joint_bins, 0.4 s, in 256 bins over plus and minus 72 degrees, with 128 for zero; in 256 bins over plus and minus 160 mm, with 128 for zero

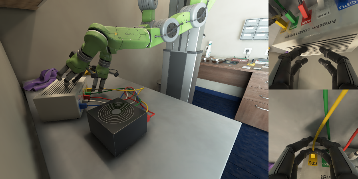R joints -16 -8 70 25 7 -91 -13, 579 -135 42, 28 -26 -92, 52 85 -8, 0, tips 18 -8 147, 18 8 147, -18 9 143, -18 -9 144. L joints -17 36 21 35 53 -70 -121, 712 -127 141, 37 -62 -69, 86 51 0, 32, tips 19 24 146, 18 -24 146, -18 -24 147, -18 24 146. Torso joints 748. Base. Camera 858 467 325, -63 -66 -41, -72 69 -2

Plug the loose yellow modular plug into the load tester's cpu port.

127 127 129 129 128 128 129 0 128 128 128 128 128 128 128 128 128 128 128 128 128 129 127 127 128 129 127 65 128 128 127 128 128 128 128 128 128 128 128 128 128 128 128 128
